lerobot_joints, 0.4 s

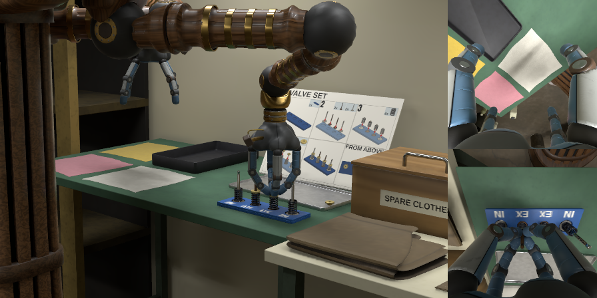R joints 72 93 -112 128 78 -72 13, 502 -351 906, 0 0 -100, 71 70 -1, 7, tips 0 -13 177, 15 0 176, 0 14 176, -14 0 176. L joints -61 91 83 120 -94 -96 31, 587 199 1094, 0 0 -100, 0 -100 0, 195, tips 0 110 179, 110 0 179, 0 -110 179, -110 0 179. Torso joints 346. Base. Camera -951 -1441 1377, 74 64 -20, 66 -75 0
{"right_j1.pos": 71.7, "right_j2.pos": 92.9, "right_j3.pos": -111.6, "right_j4.pos": 128.1, "right_j5.pos": 78.4, "right_j6.pos": -71.6, "right_j7.pos": 13.1, "right_grip.pos": 4, "right_thumb_x.pos": 0.0, "right_thumb_y.pos": -12.8, "right_thumb_z.pos": 176.6, "right_index_x.pos": 15.3, "right_index_y.pos": -0.4, "right_index_z.pos": 176.5, "right_middle_x.pos": 0.2, "right_middle_y.pos": 14.0, "right_middle_z.pos": 175.9, "right_ring_x.pos": -14.5, "right_ring_y.pos": -0.4, "right_ring_z.pos": 175.9, "left_j1.pos": -60.5, "left_j2.pos": 90.8, "left_j3.pos": 83.1, "left_j4.pos": 119.5, "left_j5.pos": -93.8, "left_j6.pos": -95.7, "left_j7.pos": 30.6, "left_grip.pos": 100, "left_thumb_x.pos": 0.0, "left_thumb_y.pos": 109.7, "left_thumb_z.pos": 178.9, "left_index_x.pos": 109.8, "left_index_y.pos": 0.0, "left_index_z.pos": 178.8, "left_middle_x.pos": 0.0, "left_middle_y.pos": -109.8, "left_middle_z.pos": 178.8, "left_ring_x.pos": -109.8, "left_ring_y.pos": 0.0, "left_ring_z.pos": 178.8, "t1.pos": 346.3, "forward.pos": 0.0, "left.pos": 0.0, "turn_left.pos": 0.0}

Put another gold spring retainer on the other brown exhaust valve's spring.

{"right_j1.pos": 71.7, "right_j2.pos": 92.9, "right_j3.pos": -111.7, "right_j4.pos": 128.1, "right_j5.pos": 78.3, "right_j6.pos": -71.6, "right_j7.pos": 13.1, "right_grip.pos": 17, "right_thumb_x.pos": 0.0, "right_thumb_y.pos": -28.0, "right_thumb_z.pos": 179.3, "right_index_x.pos": 27.6, "right_index_y.pos": -0.4, "right_index_z.pos": 178.8, "right_middle_x.pos": 0.2, "right_middle_y.pos": 27.5, "right_middle_z.pos": 178.7, "right_ring_x.pos": -27.8, "right_ring_y.pos": -0.4, "right_ring_z.pos": 178.9, "left_j1.pos": -60.5, "left_j2.pos": 90.8, "left_j3.pos": 83.1, "left_j4.pos": 119.5, "left_j5.pos": -93.8, "left_j6.pos": -95.7, "left_j7.pos": 30.6, "left_grip.pos": 100, "left_thumb_x.pos": 0.0, "left_thumb_y.pos": 109.7, "left_thumb_z.pos": 178.9, "left_index_x.pos": 109.8, "left_index_y.pos": 0.0, "left_index_z.pos": 178.8, "left_middle_x.pos": 0.0, "left_middle_y.pos": -109.8, "left_middle_z.pos": 178.8, "left_ring_x.pos": -109.8, "left_ring_y.pos": 0.0, "left_ring_z.pos": 178.8, "t1.pos": 346.3, "forward.pos": 0.1, "left.pos": 0.1, "turn_left.pos": 0.0}
